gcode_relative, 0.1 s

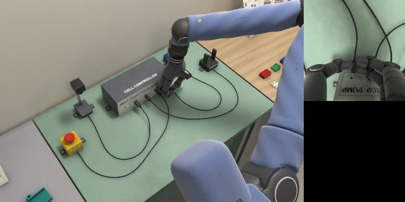R 664 -385 35, 0 11 -99, -9 99 11, 6, tips 0 -16 158, 15 12 159, -15 14 159. Base. Camera -29 246 1147, 49 -37 -79, -61 -79 -1

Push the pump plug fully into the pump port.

G91 G1 X2.3 Y-0.6 Z-0.1 A0.0 B0.0 C-1.0 S0.0
